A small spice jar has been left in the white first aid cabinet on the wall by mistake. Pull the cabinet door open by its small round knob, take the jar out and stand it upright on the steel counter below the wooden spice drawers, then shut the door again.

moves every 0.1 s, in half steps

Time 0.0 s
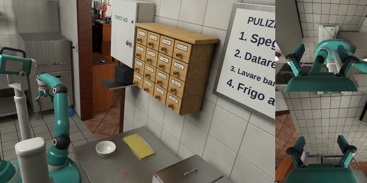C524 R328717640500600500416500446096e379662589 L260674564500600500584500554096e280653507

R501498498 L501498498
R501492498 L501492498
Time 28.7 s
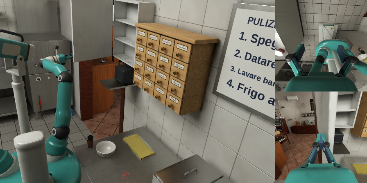C524 R389617656581482556557500418000e395633575 L260654564500600500584500554096e280633507

R570498442497502501500
R581498441
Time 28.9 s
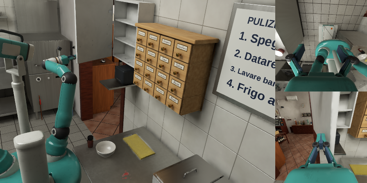C524 R397617650581482556557500418000e403632569 L260654564500600500584500554096e280633507

R587496441499502502500
R593496448499504502500
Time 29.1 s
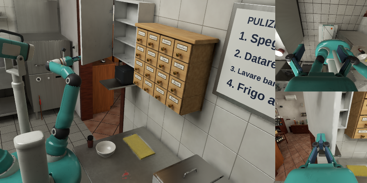C524 R406617643581483556557500418000e411631562 L260654564500600500584500554096e280633507

R595498453499504502500
R599498461
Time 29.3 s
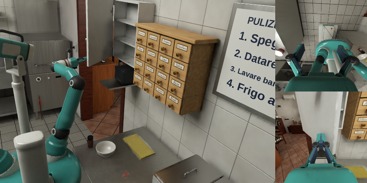C524 R417617638582483555556500417000e419632554 L260654564500600500584500554096e280633507

R602498469499502502500
R603496476
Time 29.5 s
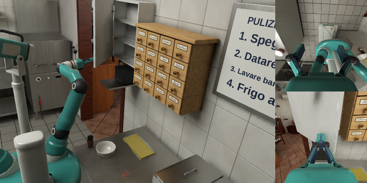C524 R429617635582484554555500417000e424633546 L260654564500600500584500554096e280633507

R600496483499502502500
R597498491499504502500
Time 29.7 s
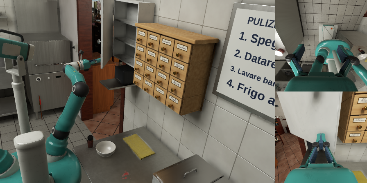C524 R440617633583484554554500416000e425634539 L260654564500600500584500554096e280633507

R592498497
R585498503
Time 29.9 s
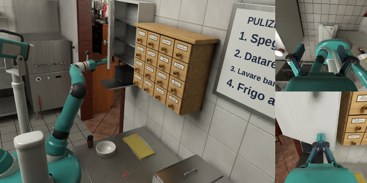C524 R448617633584484553553500415000e423633534 L260654564500600500584500554096e280633507

R581498508499500502500
R574498514
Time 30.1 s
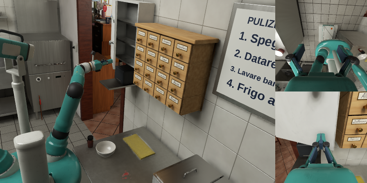C524 R460617634584484552553500415000e418632532 L260654564500600500584500554096e280633507

R570498519499502502500
R567498521
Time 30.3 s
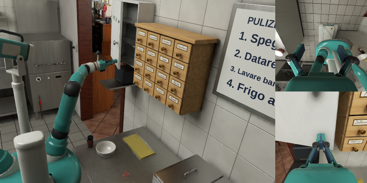C524 R468616635584485552552500415000e414630534 L260654564500600500584500554096e280633507

R564498524
R563498526
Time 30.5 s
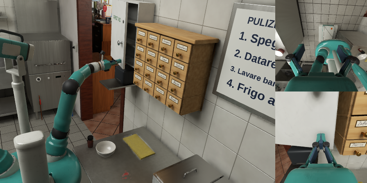C524 R473616637584485552552500415000e412629537 L260654564500600500584500554096e280633507

R559500529499502502500
R553500529
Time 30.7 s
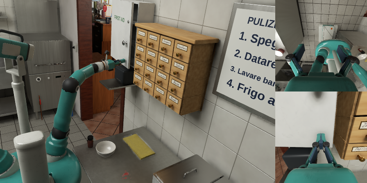C524 R481616641585486551552500414000e411629543 L260654564500600500584500554096e280633507

R544500525
R526498515
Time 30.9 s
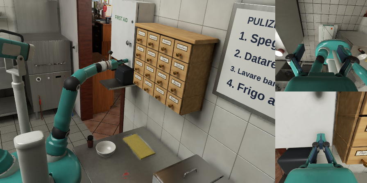C524 R486617644585486551551500414000e411629547 L260654564500600500584500554096e280633507

hold
hold
